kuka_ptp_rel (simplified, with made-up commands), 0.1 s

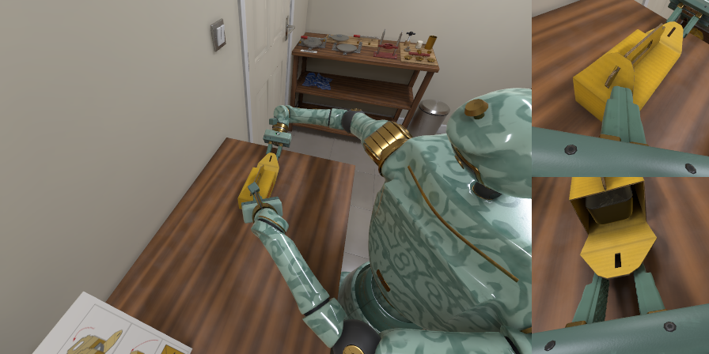R joints -30 59 46 78 -86 106 -130, 334 -547 25, 46 73 -51, 85 -53 1, 28. L joints 72 -16 -71 68 -121 52 -39, 449 -318 90, -3 -86 -50, -100 4 -1, 0. Torso joints 236. Base. Camera 539 160 712, -17 -66 -73, -97 25 -1

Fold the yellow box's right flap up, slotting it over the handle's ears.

R: PTP_REL {A1 0.04, A2 -0.11, A3 -0.07, A4 0.16, A5 -0.02, A6 -0.14, A7 0.11}
R: GRIP(13.6)
